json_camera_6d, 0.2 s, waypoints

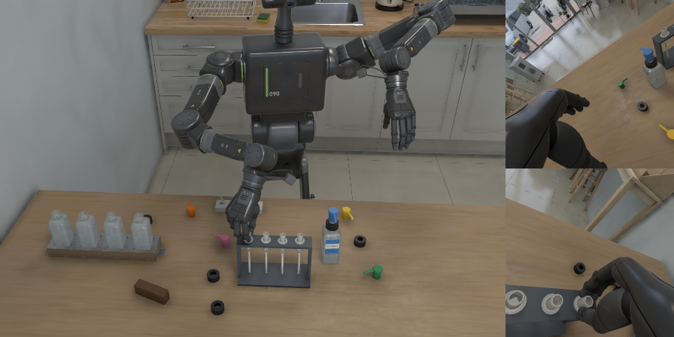R -14 185 1449, 3 81 58, -52 51 -69, 9, tips 15 31 125, 24 57 126, 6 55 125, -10 40 63, -21 39 57. L 417 -100 1566, 2 82 58, -8 -57 82, 96, tips 15 12 123, 21 -106 124, 4 -106 125, -13 -107 122, -28 -104 102. Base. Camera 2014, -2 -82 -57
{"right": {"position": [-0.014, 0.185, 1.449], "rotation": [0.855, 0.283, -0.435, -0.518, 0.507, -0.689], "gripper": 0.009, "thumb": [0.015, 0.031, 0.125], "index": [0.024, 0.057, 0.126], "middle": [0.006, 0.055, 0.125], "ring": [-0.010, 0.040, 0.063], "little": [-0.021, 0.039, 0.057]}, "left": {"position": [0.417, -0.100, 1.566], "rotation": [-0.997, 0.060, -0.050, -0.075, -0.573, 0.816], "gripper": 0.096, "thumb": [0.015, 0.012, 0.123], "index": [0.021, -0.106, 0.124], "middle": [0.004, -0.106, 0.125], "ring": [-0.013, -0.107, 0.122], "little": [-0.028, -0.104, 0.102]}, "base": [0.000, 0.000, 0.000]}

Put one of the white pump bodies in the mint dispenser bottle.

{"right": {"position": [-0.014, 0.185, 1.449], "rotation": [0.855, 0.283, -0.435, -0.518, 0.507, -0.689], "gripper": 0.000, "thumb": [0.015, 0.038, 0.123], "index": [0.023, 0.053, 0.124], "middle": [0.006, 0.052, 0.124], "ring": [-0.010, 0.041, 0.060], "little": [-0.020, 0.040, 0.055]}, "left": {"position": [0.417, -0.100, 1.565], "rotation": [-0.997, 0.059, -0.050, -0.075, -0.573, 0.816], "gripper": 0.096, "thumb": [0.015, 0.012, 0.123], "index": [0.021, -0.106, 0.124], "middle": [0.004, -0.106, 0.125], "ring": [-0.013, -0.107, 0.122], "little": [-0.028, -0.104, 0.102]}, "base": [0.000, 0.000, 0.000]}
